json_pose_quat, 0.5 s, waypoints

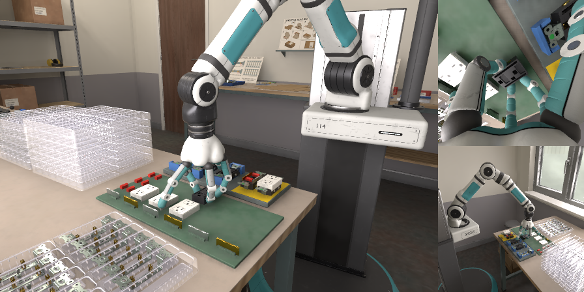R 504 -260 777, -9 2 -100, 17 99 0, 38, tips 0 -27 148, 112 -37 129, 15 22 147, -15 22 147, -111 -36 130. Base. Camera 1071 61 1103, -85 -43 -30, -45 89 0
{"arm": {"position": [0.504, -0.260, 0.777], "rotation": [0.044, -0.086, -0.995, -0.006], "gripper": 0.038, "thumb": [0.000, -0.027, 0.148], "index": [0.112, -0.037, 0.129], "middle": [0.015, 0.022, 0.147], "ring": [-0.015, 0.022, 0.147], "little": [-0.111, -0.036, 0.130]}, "base": [0.000, 0.000, 0.000]}

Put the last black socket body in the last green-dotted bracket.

{"arm": {"position": [0.453, -0.310, 0.819], "gripper": 0.025, "thumb": [0.000, -0.024, 0.143], "index": [0.111, -0.036, 0.130], "middle": [0.017, 0.021, 0.147], "ring": [-0.016, 0.018, 0.146], "little": [-0.112, -0.036, 0.129]}}
